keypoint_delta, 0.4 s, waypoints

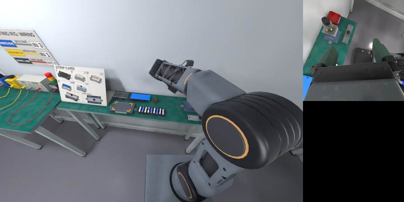R 183 348 391, 79 61 2, 27 -32 -91, 94. Base. Camera 667, 0 74 67, 100 0 0

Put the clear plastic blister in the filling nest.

R500500500 B537504624
